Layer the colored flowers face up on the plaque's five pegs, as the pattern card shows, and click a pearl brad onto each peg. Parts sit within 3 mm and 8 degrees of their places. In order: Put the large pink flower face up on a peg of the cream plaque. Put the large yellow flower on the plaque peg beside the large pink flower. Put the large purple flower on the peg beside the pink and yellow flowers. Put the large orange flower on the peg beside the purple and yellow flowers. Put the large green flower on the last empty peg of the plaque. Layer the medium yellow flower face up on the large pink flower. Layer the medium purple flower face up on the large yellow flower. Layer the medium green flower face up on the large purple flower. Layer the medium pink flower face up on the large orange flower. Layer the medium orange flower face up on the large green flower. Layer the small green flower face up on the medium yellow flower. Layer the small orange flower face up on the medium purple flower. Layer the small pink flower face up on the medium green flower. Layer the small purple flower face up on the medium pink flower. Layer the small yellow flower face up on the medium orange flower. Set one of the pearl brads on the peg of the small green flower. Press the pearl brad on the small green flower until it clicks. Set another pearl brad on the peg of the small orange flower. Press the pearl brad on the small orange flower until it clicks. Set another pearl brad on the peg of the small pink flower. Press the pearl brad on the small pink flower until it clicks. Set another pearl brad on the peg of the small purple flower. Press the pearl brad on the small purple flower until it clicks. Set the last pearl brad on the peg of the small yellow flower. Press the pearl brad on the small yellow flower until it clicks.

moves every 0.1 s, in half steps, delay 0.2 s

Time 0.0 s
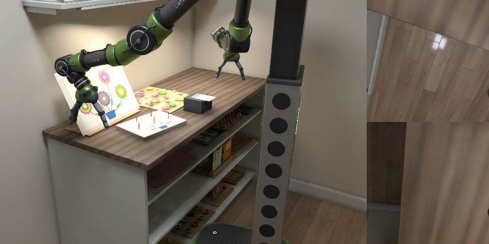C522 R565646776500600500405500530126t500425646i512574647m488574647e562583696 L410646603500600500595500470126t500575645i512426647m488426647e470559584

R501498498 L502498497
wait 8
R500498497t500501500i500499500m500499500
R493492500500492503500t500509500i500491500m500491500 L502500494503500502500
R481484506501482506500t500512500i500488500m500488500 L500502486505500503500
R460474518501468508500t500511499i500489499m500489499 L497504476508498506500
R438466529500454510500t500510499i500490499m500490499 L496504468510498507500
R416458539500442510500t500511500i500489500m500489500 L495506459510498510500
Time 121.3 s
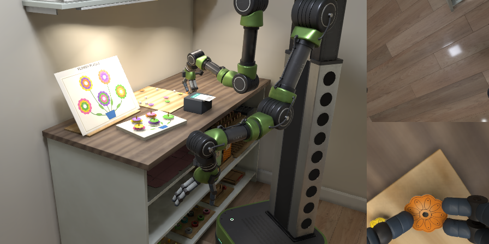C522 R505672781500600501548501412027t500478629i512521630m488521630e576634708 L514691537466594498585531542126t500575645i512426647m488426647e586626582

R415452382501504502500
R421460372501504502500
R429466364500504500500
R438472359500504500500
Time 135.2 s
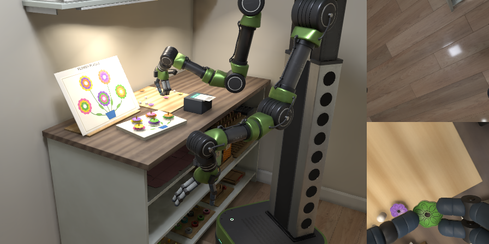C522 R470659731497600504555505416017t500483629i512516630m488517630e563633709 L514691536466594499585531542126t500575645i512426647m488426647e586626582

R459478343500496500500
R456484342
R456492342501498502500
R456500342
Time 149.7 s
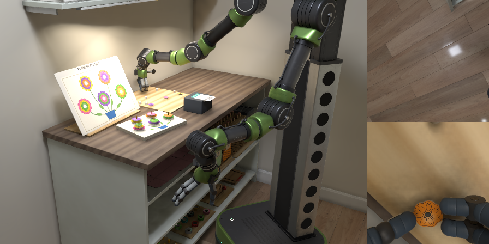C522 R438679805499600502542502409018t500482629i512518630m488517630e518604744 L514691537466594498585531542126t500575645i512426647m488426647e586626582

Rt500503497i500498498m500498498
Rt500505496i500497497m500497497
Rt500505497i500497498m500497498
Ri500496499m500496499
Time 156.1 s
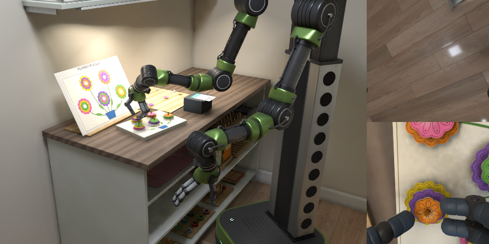C522 R446668680494600505582507443027t500477630i512521630m488521631e544627696 L514691536466594499585531542126t500575645i512426647m488426647e586626582

R529454612498528499500
R536464635499530498500
R541476648499528498500
R545484654499526498500
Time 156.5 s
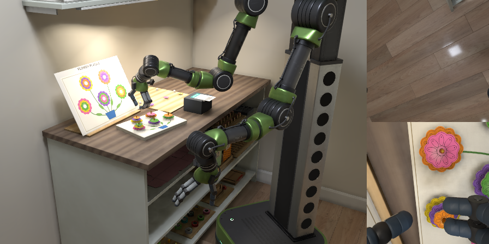C522 R450660695495600503573506432029t500477630i512522630m488522631e546629701 L514691536466594499585531542126t500575645i512426647m488426647e586626582

R547494655499524498500
R549500653499522498500
R549508653499522498500
R551514652499520498500
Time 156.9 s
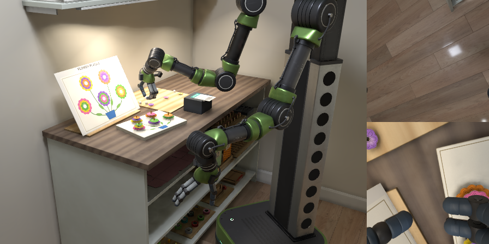C522 R457659720497600503563504422029t500477630i512522630m488522631e552631708 L514691536466594499585531542126t500575645i512426647m488426647e586626582

R551520652502520499500
R552524650500518500500
R553532647500518500500
R552538643499516498500
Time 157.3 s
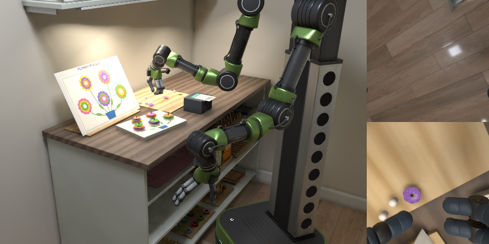C522 R465662746498600503554503416029t500477630i512522630m488522631e556632712 L514691536466594499585531542126t500575645i512426647m488426647e586626582

R549542630500516500500
R541546611500514500500
R531544581500512500500
R521540554
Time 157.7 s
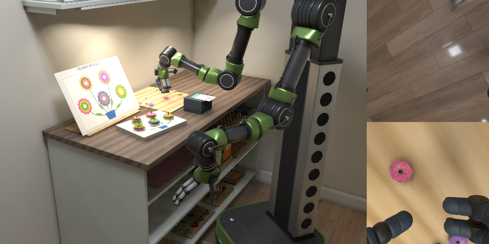C522 R473669768498600501546502411029t500477630i512522630m488522631e558632716 L514691537466594499585531542126t500575645i512426647m488426647e586626582

R512526528
R508512512502502499500
R503502503
hold
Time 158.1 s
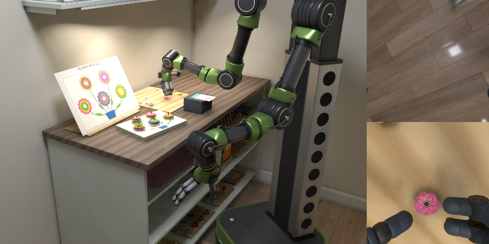C522 R475674775499600501543502410029t500477630i512522630m488522631e559632718 L514691537466594499585531542126t500575645i512426647m488426647e586626582

hold
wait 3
R501498498
hold
hold
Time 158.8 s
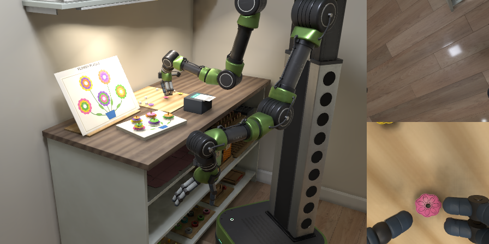C522 R475674775499600502542502409029t500477630i512522630m488522631e558632718 L514691537466594499585531542126t500575645i512426647m488426647e586626582

hold
R502514501
R502528501
R504530501
R502520501
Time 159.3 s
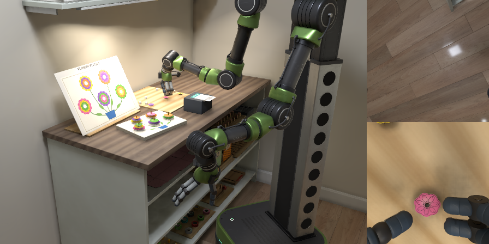C522 R475675775499600502542502409029t500477630i512522630m488522631e559632718 L514691536466594499585531542126t500575645i512426647m488426647e586626582

R502510499
hold
R502500499
hold
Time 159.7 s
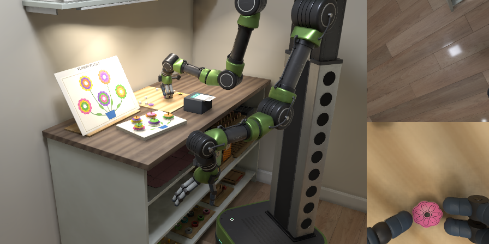C522 R475679775499600502542502409029t500477630i512522630m488522631e559632717 L514691537466594499585531542126t500575645i512426647m488426647e586626582

hold
Rt500505500i500492500m500492500
Ri500490500m500490500
Rt500505500i500495500m500495500
Rt500501500i500495500m500501500
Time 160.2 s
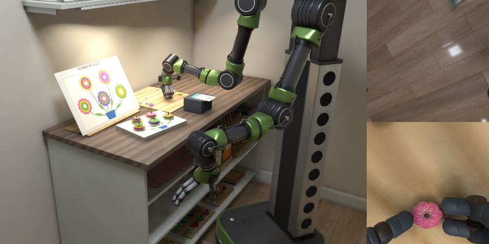C522 R475679775499600502542502409020t500480630i512517631m488517631e559632717 L514691537466594499585531542126t500575645i512426647m488426647e586626582

Rt500502499i500500499m500500499
Rt500503498i500499499m500498499
hold
Ri500498499m500497499
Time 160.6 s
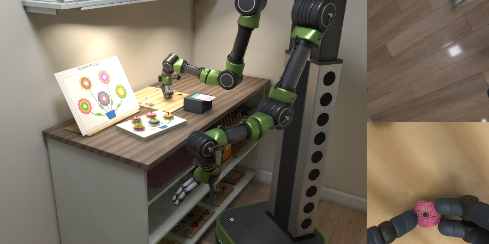C522 R475679775499600502542502409017t500482629i512515630m488516630e559632717 L514691536466594499585531542126t500575645i512426647m488426647e586626582

Rt500503499i500497499
hold
hold
R501482496t500504498m500497499
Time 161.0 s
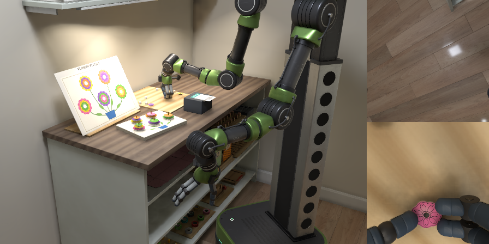C522 R475679775499600502542502409017t500482629i512515630m488515630e559632717 L514691536466594499585531542126t500575645i512426647m488426647e586626582

R499462488
R495444460
R490438428501498502500i500497499
R486438392502496501500
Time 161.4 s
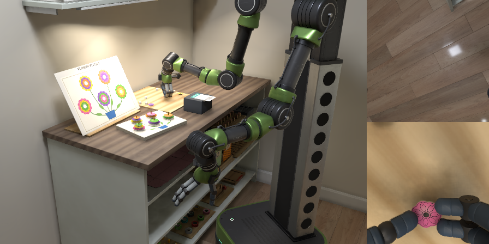C522 R475674773499600502542502409016t500482629i512515630m488515630e559632717 L514691537466594498585531542126t500575645i512426647m488426647e586626582

R484440369502494501500
R483446355
R483452351500496500500
R483460349500496500500
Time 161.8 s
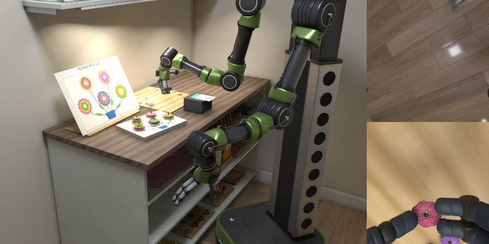C522 R472665753498600504545504411016t500482629i512515630m488515630e561633713 L514691536466594498585531542126t500575645i512426647m488426647e586626582

R484464347500494500500
R484470345
R486474344500494500500
R486480344
